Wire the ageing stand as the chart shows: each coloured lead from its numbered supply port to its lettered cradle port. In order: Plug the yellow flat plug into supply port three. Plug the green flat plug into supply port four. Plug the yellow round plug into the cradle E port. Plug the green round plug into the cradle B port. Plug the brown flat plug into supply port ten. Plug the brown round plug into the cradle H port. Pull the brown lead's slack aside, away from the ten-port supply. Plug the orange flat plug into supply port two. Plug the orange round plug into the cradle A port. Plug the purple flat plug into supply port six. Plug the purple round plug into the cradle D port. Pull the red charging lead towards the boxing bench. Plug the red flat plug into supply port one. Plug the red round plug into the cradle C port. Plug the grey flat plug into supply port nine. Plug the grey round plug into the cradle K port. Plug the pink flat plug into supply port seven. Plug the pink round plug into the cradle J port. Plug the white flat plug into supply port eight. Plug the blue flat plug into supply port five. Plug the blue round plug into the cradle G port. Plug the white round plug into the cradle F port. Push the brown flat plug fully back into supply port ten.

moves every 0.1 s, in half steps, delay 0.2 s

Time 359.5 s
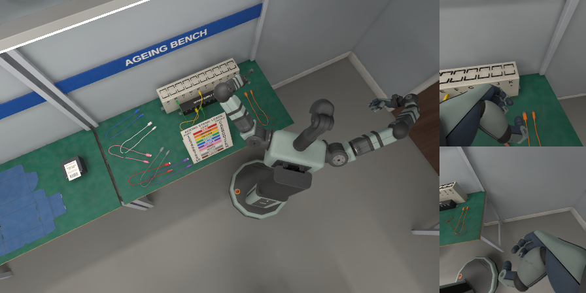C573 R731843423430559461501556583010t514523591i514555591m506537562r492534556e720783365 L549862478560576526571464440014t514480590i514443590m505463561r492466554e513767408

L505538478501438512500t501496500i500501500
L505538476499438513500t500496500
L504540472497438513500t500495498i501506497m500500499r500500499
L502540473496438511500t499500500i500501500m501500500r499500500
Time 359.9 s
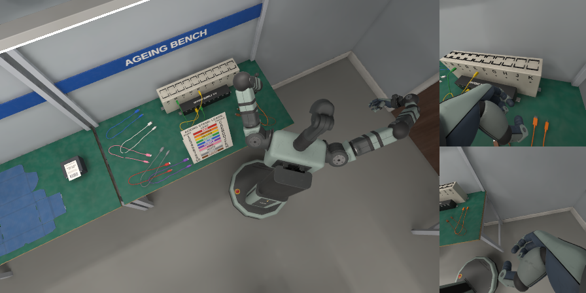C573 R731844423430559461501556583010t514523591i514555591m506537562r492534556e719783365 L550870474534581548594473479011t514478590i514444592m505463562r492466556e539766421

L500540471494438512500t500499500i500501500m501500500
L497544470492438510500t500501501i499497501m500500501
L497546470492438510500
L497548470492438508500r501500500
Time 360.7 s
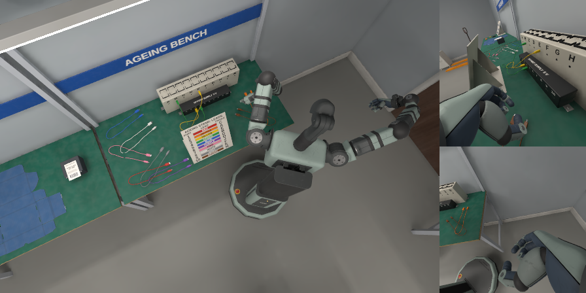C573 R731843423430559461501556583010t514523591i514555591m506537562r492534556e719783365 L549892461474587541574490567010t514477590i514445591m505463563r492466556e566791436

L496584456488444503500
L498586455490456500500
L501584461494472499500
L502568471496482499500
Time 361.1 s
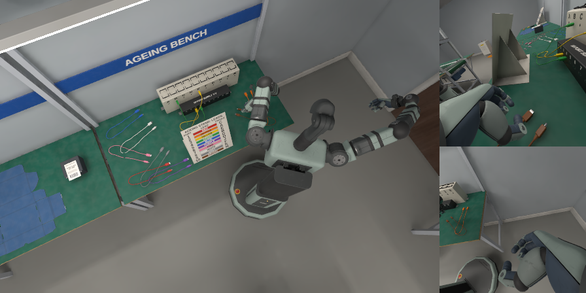C573 R731843423430559461501556583010t514523591i514555591m506537562r492534556e719783365 L548910451459589520541498591010t514477590i514444591m505463563r492466556e567811439

L501548479498488498500
L502524489
hold
L498500498
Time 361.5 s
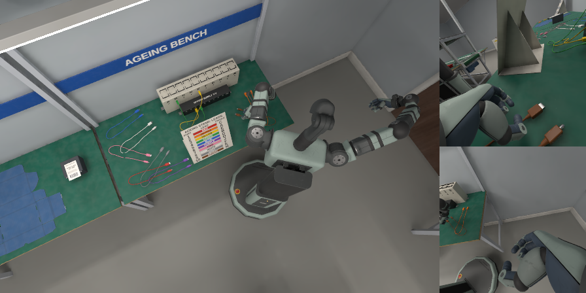C573 R731843423430559461501555583010t514523591i514555591m506537562r492534556e719783365 L549921447458590514531500595010t514477590i514444591m505463563r492466556e567822439

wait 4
L496498499
hold
hold
L498500498
hold
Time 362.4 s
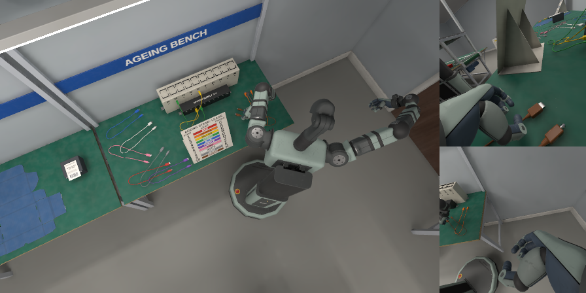C573 R731843423430559461501556583010t514523591i514555591m506537562r492534556e719783365 L548921447458590514532500595010t514477590i514444591m505463563r492466556e567822439

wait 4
L486516501500496500500
L478532503500492500500
L482538500
L487534499500498500500
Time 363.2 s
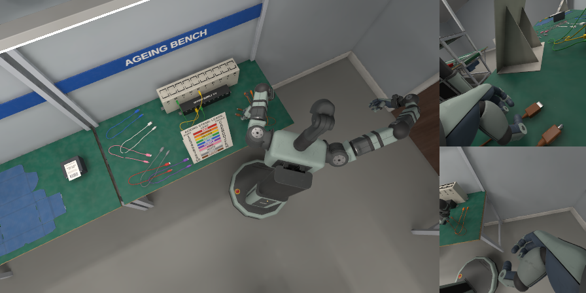C573 R731843422430559461501555583010t514523591i514555591m506537562r492534556e719783365 L547924447458590513530500596010t514477590i514444591m505463563r492466556e566824439

L496518499
L498504498
hold
hold
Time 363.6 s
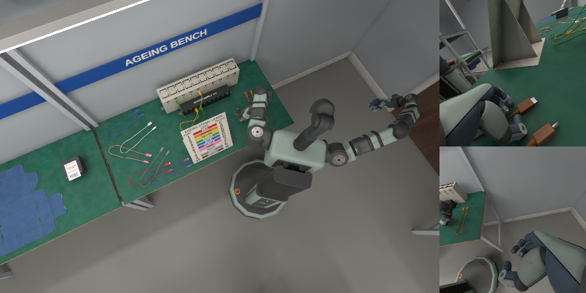C573 R731843423430559461501556583010t514523591i514555591m506537562r492534556e719783365 L545929448457590512528500596010t514477590i514444591m505463563r492466556e567831438

hold
L498500498
hold
L500502498
hold
L497502497
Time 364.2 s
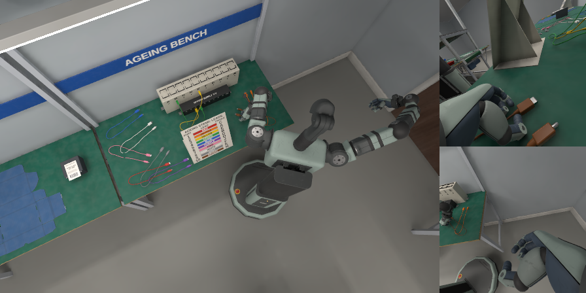C573 R731843423430559461501556583010t514523591i514555591m506537562r492534556e719783365 L545929448457590512528500596010t515476590i514445591m505463563r492466556e567831438

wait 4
L497502497
L497502495500500498500t499498501i500501501
Lt500495500i501504500
Li501505500
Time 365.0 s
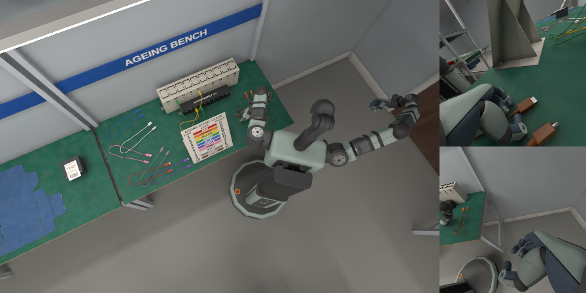C573 R731843423430559461501556583010t514523591i514555591m506537562r492534556e719783365 L545930448458590512528500596010t515477590i514445591m505463563r492466556e566831438

L497504497
Li500505500
Li500504500
Li500505500
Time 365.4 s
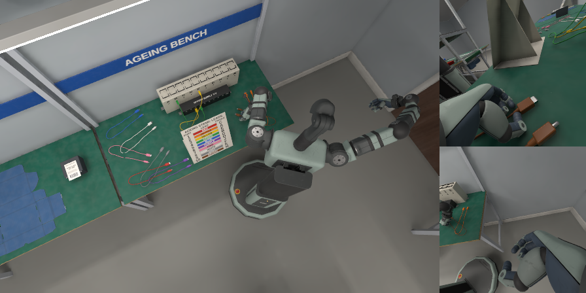C573 R731843423430559461501556583010t514523591i514555591m506537562r492534556e719783365 L545930448458590512528500596004t516473590i515450591m505463563r492466556e566831438

Lt499498500i500505500
Lt499496500
Li501505500
Lt499496500
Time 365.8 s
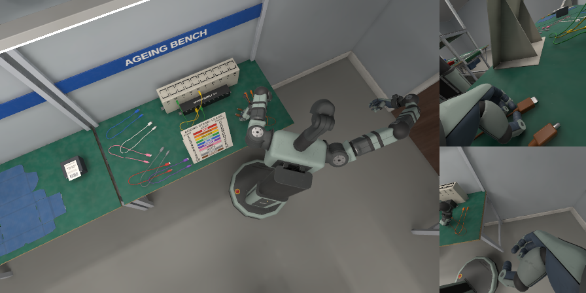C573 R731843422430559461501555583010t514523591i514555591m506537562r492534556e719783365 L545930447458590512528500596001t515472590i516454592m505463563r492466556e566831438

Lt499499499i500502499m500500499
Lt500494497i501506496m500500498r500500498
Lt501490495i502509494m500500497
Lm500500497r500500497
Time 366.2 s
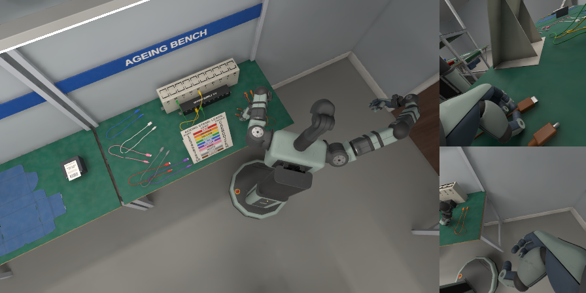C573 R731843423430559461501556583010t514523591i514555591m506537562r492534556e719783365 L545930447458590512528500596000t515471590i516456592m505463562r492466556e566831438

Lm500500497
Lm500500497r500500498
Lr500500498
Lm500500497r500500498
L497498497
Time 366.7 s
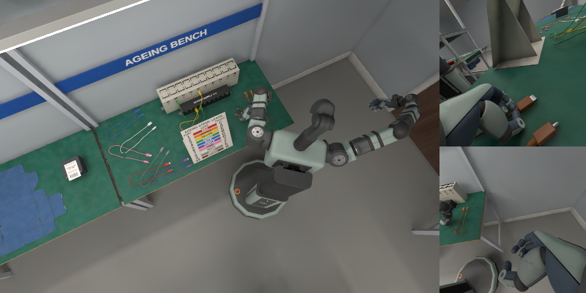C573 R731843423430559461501556583010t514523591i514555591m506537562r492534556e719783365 L545930448458590512528500596000t516470590i516457591m505463558r492466552e566831438

L492486500500504500500m500500498r500500498
L484470504500508500500t500492496i502507496m500500498r500500498
L478458511500520500500t500495498i501505498m500500498r500500498
L470456521500534500500t500496498i501504498m500499498r500499498
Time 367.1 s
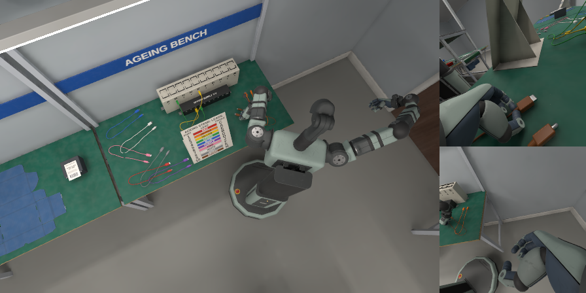C573 R731843423430559461501556583010t514523591i514555591m506537562r492534556e719783365 L544927448459590513531500595000t516470590i516456591m505463555r492466549e565827439

L463462529500546500500
L463474535498552500500t500495498
L460484542498554500500r499499500
L459494546500552498500
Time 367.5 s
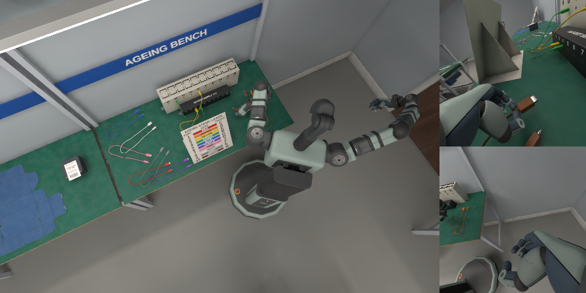C573 R731843423430559461501556583010t514523591i514555591m506537562r492534556e719783365 L537919455465590525560501580000t515470590i516456592m505462553r492465548e565817440

L462504552500546500500
L465512555500536500500i501505497r500499500
L474514547500522500500
L483514533500510500500
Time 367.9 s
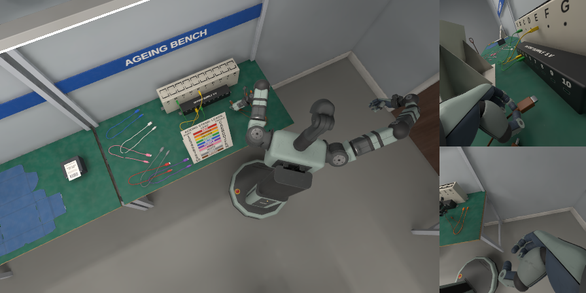C573 R731843423430559461501556583010t514523591i514555591m506537562r492534556e719783365 L529919467476591535584502555000t515470590i516456592m505462553r491464548e564817440

L491508516
hold
L498500498502500500500
hold
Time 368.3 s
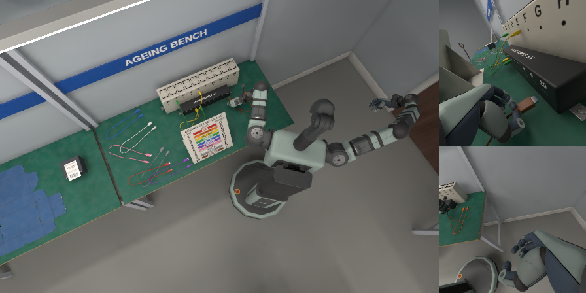C573 R731843423430559461501556583010t514523591i514555591m506537562r492534556e719783365 L527921472477591535586502551000t515470591i517456592m505462553r491464548e564820440

hold
hold
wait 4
L495496503500498492500
L490492510499496486500
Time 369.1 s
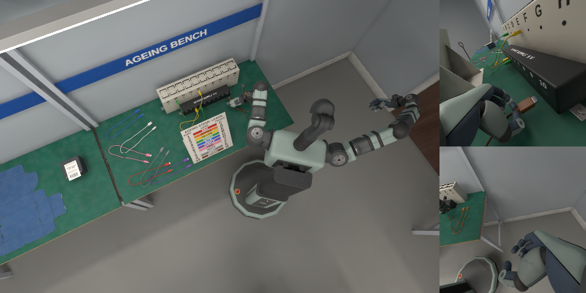C573 R731843423430559461501556583010t514523591i514555591m506537562r492534556e719783365 L527921472477590536586502551000t515470591i517456592m505462553r491464548e564820440

L489494515499496488500
L489496515500498492500
L492498510
L494498508
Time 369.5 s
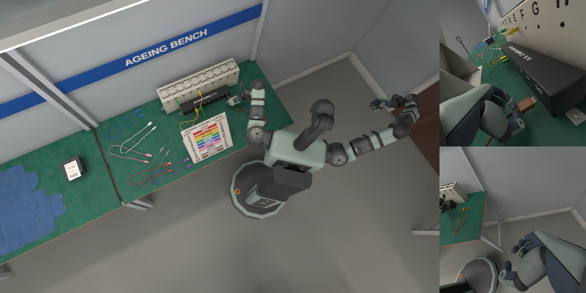C573 R731843423430559461501556583010t514523591i514555591m506537562r492534556e719783365 L526920475484592535585495553000t515470591i517456592m505462553r491464548e559817441

L494500508
L492498510
L491498514
L488498519t501494497i500506496
